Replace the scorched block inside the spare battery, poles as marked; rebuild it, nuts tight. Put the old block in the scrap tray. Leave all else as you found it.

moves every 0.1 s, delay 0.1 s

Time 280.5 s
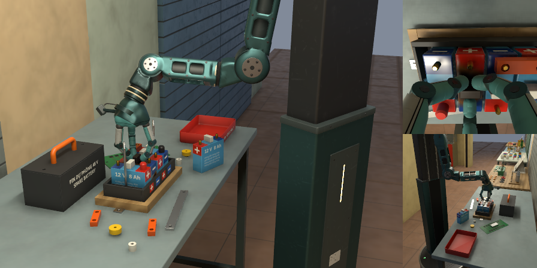C520 R454641589500600500575500566011t500491651i508504650m480512650e533579596

R501498500t500511493i486492490m516491492
R500494500t500513492i484491488m519489489
R500490500t500515491i481489485m523487487
R499486500t500518488i478487482m526485483
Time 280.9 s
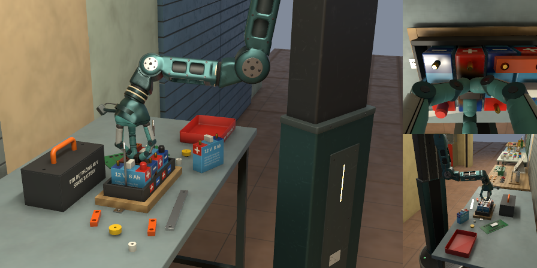C520 R454639589500600500575500566007t500493649i506503649m481511650e533579596

R500481500t500520486i475486478m529483480
R500471500t500522484i472484474m532482476
R500465500m532482477
R500463500t500523484i472484474
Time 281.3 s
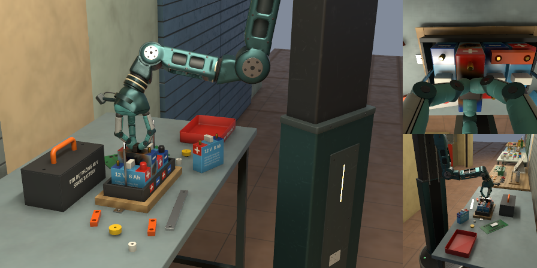C520 R454629589500600500575500566006t500494649i506503649m481511650e533579596

R500464500
R500463500
R501465501
R504467502500501500500
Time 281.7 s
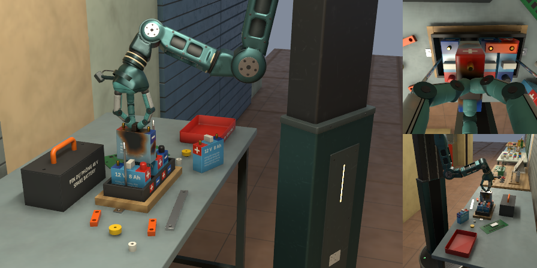C520 R454614590500600500575500566006t500494649i506503649m481511650e529578597

R514474508500504500500
R527483516500507499500
R539492523500509499500
R546496527500510500500
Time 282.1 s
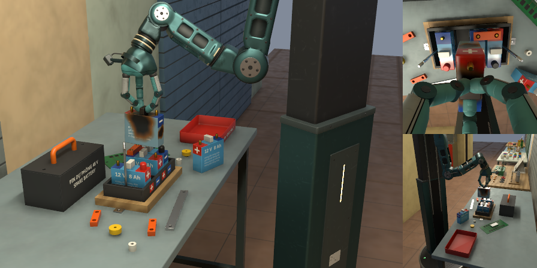C520 R464607596500600500581500559006t500494649i506503649m481511650e536579597

R547499531500510500500
R543501536500510499500
R536503541500510499500
R529505547501510499500
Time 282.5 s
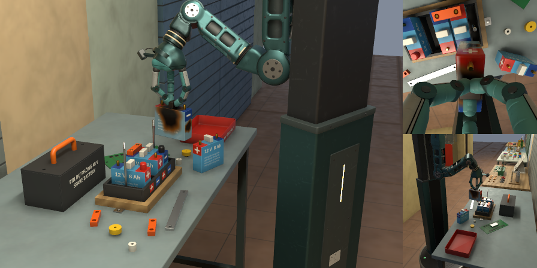C520 R482607610500600499589501546006t500494649i506503649m481511650e550579592

R523506551501510499500
R517507554501511499500
R513508555501511500500
R512508556500510500500
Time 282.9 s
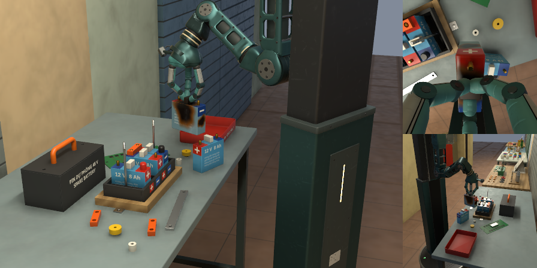C520 R490611632499600500595501532006t500494649i506503649m481511650e547579592

R512508556500510499500
R511508556501510499500
R511508555501510499500
R512507556501511500500
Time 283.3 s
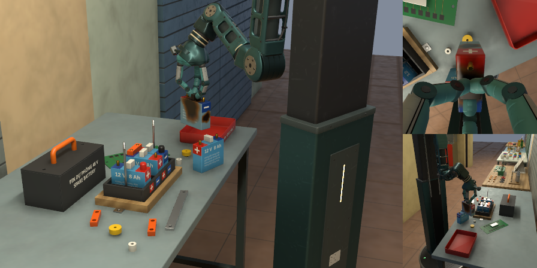C520 R495615655500600499598500518006t500494649i506503649m481511650e540579603

R512507555501511500500
R512507554501510500500
R512507554501510499500
R512507554501510499500
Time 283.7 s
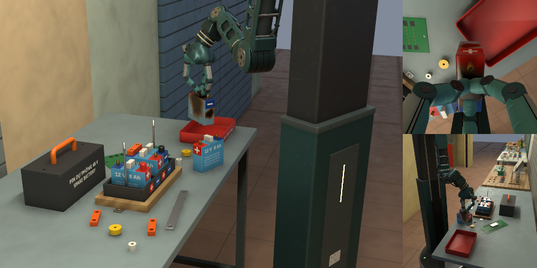C520 R500619678500600500600500502006t500494649i506503649m481511650e537576618

R511509548501509500500
R508512537500508500500
R505514522500506500500
R502512509501504500500
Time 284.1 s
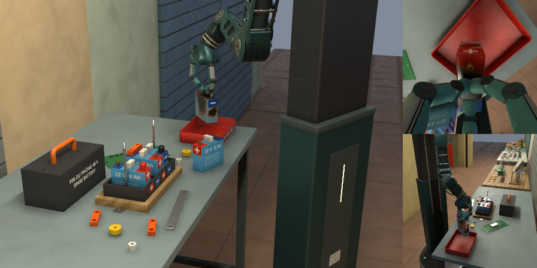C520 R504625695500600499600500490006t500494649i506503649m481511650e536572629

R500507501
hold
R500499499
R500498500
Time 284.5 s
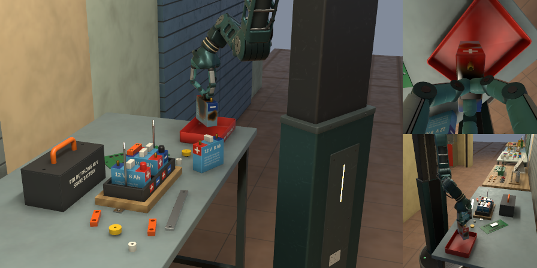C520 R504627695500600500599500489006t500494649i506503649m481511650e536572629

hold
R499501501
R499507503499501499500
R498513504
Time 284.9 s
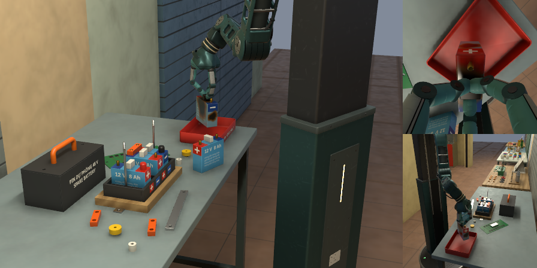C520 R503629696500600500599499488006t500494649i506503649m481511650e535572630

R498517504500501498500
R499519503
R499519501500501499500
R500515500
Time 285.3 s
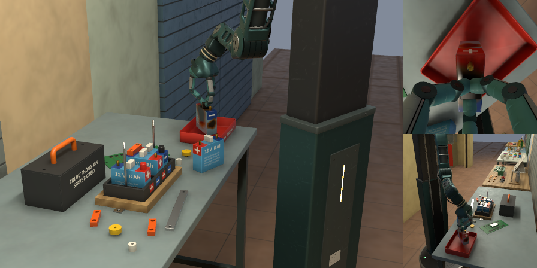C520 R503638697503600499599497487006t500494649i506503649m481511650e535571632

R500510499
R500504500
hold
R500498500
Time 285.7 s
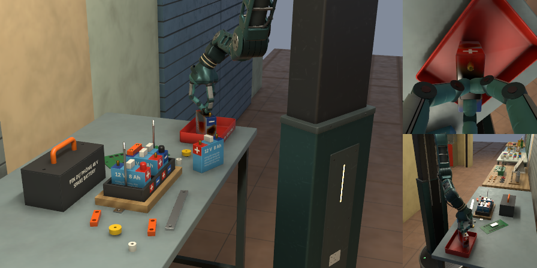C520 R503641697503600499599497487006t500494649i506503649m481511650e534571632

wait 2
R500499499t500519486i475486478m529483480
R500498499t500503495i491495492m517490491
Rt500484502i512507502m500500501
R500498500t500478503i520511504m493504502
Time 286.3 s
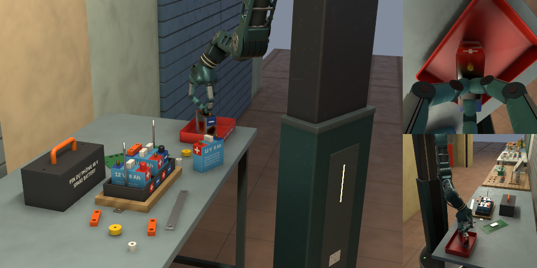C520 R503641697502600499599497487010t500490648i507504648m481511651e534571632

Rt500476504i522513504m492504502
R500499500t500488502i514508503m493504502
R501493499t500497501i505503501m497502501
R501485499i499500500m500500501
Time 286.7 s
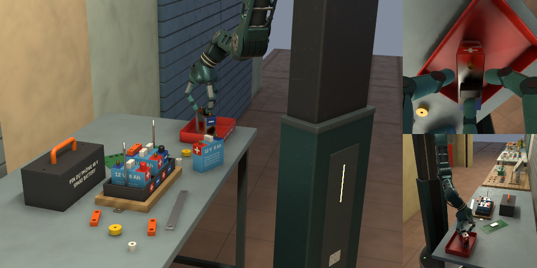C520 R503639697502600499599497487045t500469652i527516653m474515653e534571632

R501481497499498500500m501499500
R500481493499496500500t500501500
R501485482500491500500
R502489470500487500500
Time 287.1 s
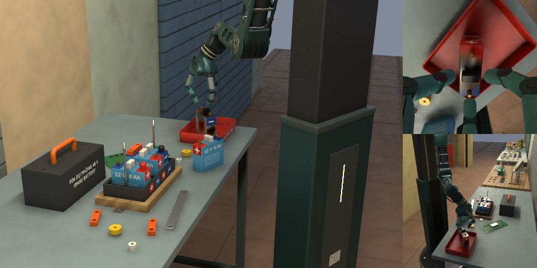C520 R503632694502600499600498493042t500471653i526515652m474515653e535572629

R503493459500484500500
R503496454500483500500
R503499453499482501500
R503499453499482501500
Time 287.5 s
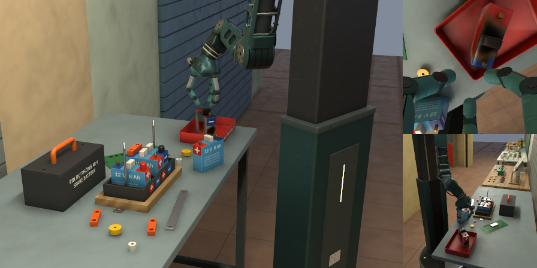C520 R504630676502600500598498518042t500471653i526515652m475515653e538577615

R503500453499482500500
R503501453499482500500
R503501454499482500500
R503500453499481501500
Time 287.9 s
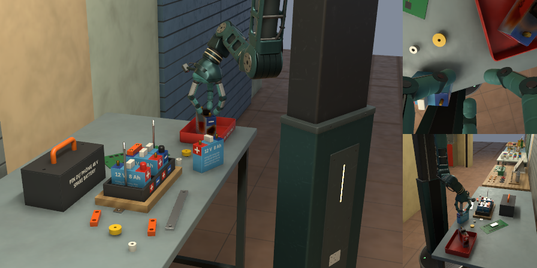C520 R506630656501600500590499544042t500471653i526515652m475515653e542579601

R503501453499482501500
R503503454499482500500
R503505460499484500500
R502507468499487500500
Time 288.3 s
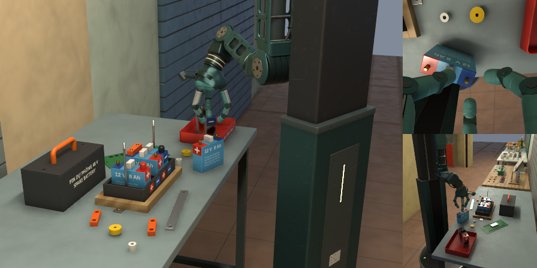C520 R507631637501600500576499565042t500471653i526515652m475515653e547579588

R501509479500491500500
R501509490500495500500
R500506497
hold
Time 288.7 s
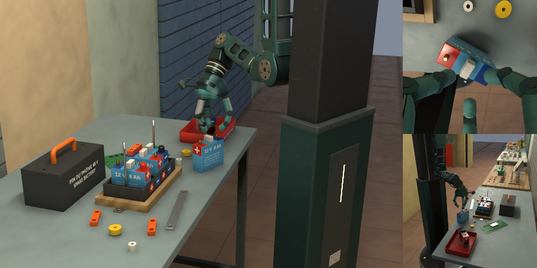C520 R507634631501600500570499572042t500471653i526515652m475515653e549579584

hold
hold
R499504502
R498509504
R498514504500499501500
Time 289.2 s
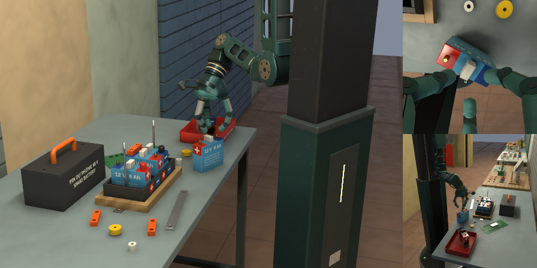C520 R507635631501600500570500572042t500471653i526515652m475515653e549579585

R499515503
R500513501
R500510500
R500506500
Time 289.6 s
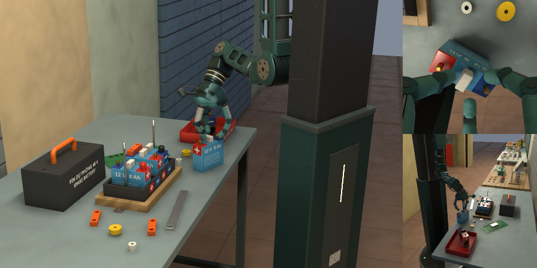C520 R507641632500600500569500572042t500471653i526515652m475515653e548579586

R500502500
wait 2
Rt500505500i496498500m505497499
hold
Rt500505500i496498500m505497500
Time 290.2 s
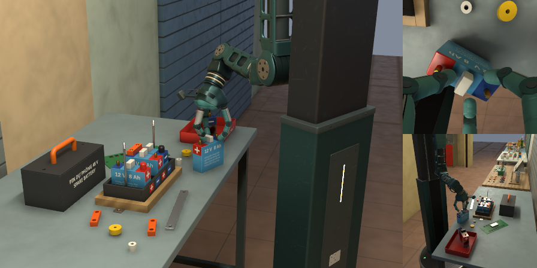C520 R507642632500600500569500572038t500473653i524514652m477514653e548579586

Rt500505500i496498500m504498500
Rt500505500i496498500m504498500
Rt500501500i496498500m505497500
Ri496498500
